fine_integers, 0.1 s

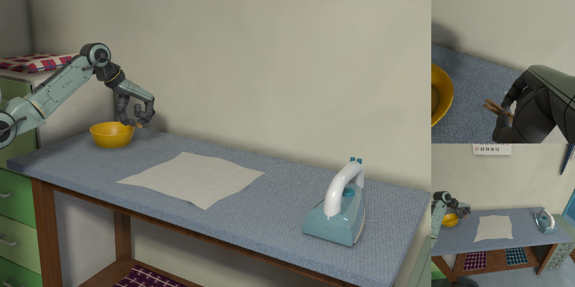R 538 -136 100, 0 -1 -100, 86 -52 0, 1, tips 22 41 129, 25 68 131, 8 54 78, -14 50 69. Camera -582 -1088 560, 81 48 -33, 52 -85 2
53768,-13575,9957,27287,15434,-89,85,2202,4090,12852,2480,6792,13050,810,5378,7816,-1403,5017,6887

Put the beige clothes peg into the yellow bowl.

54859,-10000,10024,26053,17579,-34,0,2313,4383,12711,2539,6435,12880,808,5328,7882,-1354,4979,6965
